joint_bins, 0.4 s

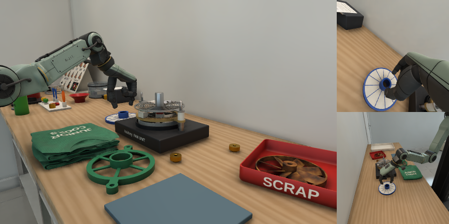R joints -9 21 93 -12 -79 19, 708 80 71, 0 0 -100, 98 -19 0, 33, tips 19 20 149, 20 92 150, 8 53 89, -13 48 79. Torso joints 646. Base. Camera 81 -676 269, 75 62 -24, 63 -77 -2

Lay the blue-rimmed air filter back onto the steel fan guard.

128 124 115 127 145 132 72 128 128 128 128 128 128 128 128 128 128 128 128 128 128 128 128
